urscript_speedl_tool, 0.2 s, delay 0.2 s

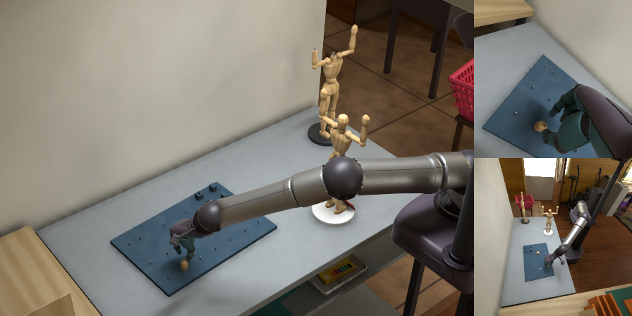R -142 1446 1448, 1 100 0, -67 0 74, 12, tips 15 27 124, 15 67 126, 6 43 74, -10 40 66, -21 39 59. Base. Camera 1517, 0 61 79, 100 0 0

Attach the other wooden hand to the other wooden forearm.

speedl(in_tool([-0.002, -0.002, 0.086, 0.00, 0.00, 0.00]), a=5)
rq_move(221)
set_thumb([0.000, 0.000, 0.000])
set_index([0.000, 0.000, 0.000])
set_middle([0.000, 0.000, 0.000])
set_ring([0.000, 0.000, 0.000])
set_little([0.000, 0.000, 0.000])
set_base([0.000, 0.000, 0.00])
